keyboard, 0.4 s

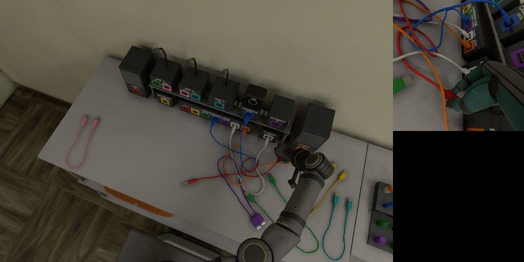R 290 961 342, 12 99 9, -59 0 81, 3, tips 11 27 105, 14 49 106, 5 38 53. Base. Camera 1000, -1 91 42, 100 1 0

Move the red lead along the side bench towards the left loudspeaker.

> a4 r41 s8 e8 x3
